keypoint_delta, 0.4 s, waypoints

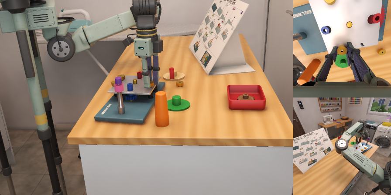R -15 394 1052, 0 100 0, 46 0 89, 26. Base. Camera 473, -3 40 92, 100 6 0

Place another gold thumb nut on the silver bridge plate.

R500501500466500514534500485 B500500500
